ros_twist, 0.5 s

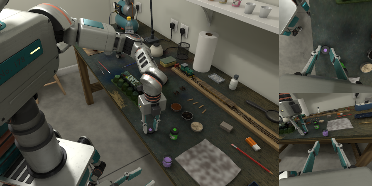R 572 -118 54, 49 79 -36, 85 -53 0, 50. L 544 136 24, 0 0 -100, 83 55 0, 34. Camera 642 -445 706, -19 75 -64, 97 25 0

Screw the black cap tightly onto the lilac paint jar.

right_twist: {linear: {x: 0.000, y: 0.000, z: 0.000}, angular: {x: 0.00, y: 0.00, z: 0.00}}
right_gripper: {position: 0.050}
left_twist: {linear: {x: 0.021, y: -0.026, z: 0.104}, angular: {x: 0.00, y: 0.00, z: 0.02}}
left_gripper: {position: 0.000}
